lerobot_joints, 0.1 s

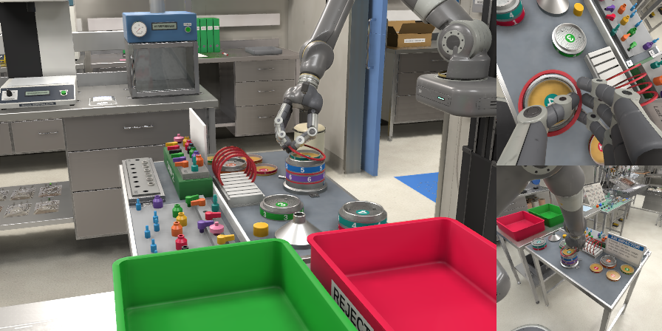R joints 58 47 54 126 -36 9 32, 583 40 129, 39 43 -81, 89 -40 21, 1, tips 0 -11 175, 30 5 176, 0 13 179, -30 3 176. Torso joints 884. Base. Camera 962 1497 539, -17 -94 -30, -98 18 -1
{"j1.pos": 57.9, "j2.pos": 47.4, "j3.pos": 54.4, "j4.pos": 125.9, "j5.pos": -35.8, "j6.pos": 8.9, "j7.pos": 31.6, "grip.pos": 0, "thumb_x.pos": 0.0, "thumb_y.pos": -11.4, "thumb_z.pos": 175.1, "index_x.pos": 30.3, "index_y.pos": 4.6, "index_z.pos": 175.8, "middle_x.pos": 0.0, "middle_y.pos": 12.6, "middle_z.pos": 178.7, "ring_x.pos": -30.3, "ring_y.pos": 2.6, "ring_z.pos": 175.9, "t1.pos": 884.1, "forward.pos": 0.0, "left.pos": 0.0, "turn_left.pos": 0.0}

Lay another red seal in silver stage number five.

{"j1.pos": 56.9, "j2.pos": 47.5, "j3.pos": 53.2, "j4.pos": 125.7, "j5.pos": -35.8, "j6.pos": 8.0, "j7.pos": 31.8, "grip.pos": 0, "thumb_x.pos": 0.0, "thumb_y.pos": -8.9, "thumb_z.pos": 173.6, "index_x.pos": 30.3, "index_y.pos": 5.3, "index_z.pos": 175.9, "middle_x.pos": 0.0, "middle_y.pos": 7.1, "middle_z.pos": 176.7, "ring_x.pos": -30.3, "ring_y.pos": 2.9, "ring_z.pos": 175.9, "t1.pos": 884.1, "forward.pos": 0.0, "left.pos": 0.0, "turn_left.pos": 0.0}
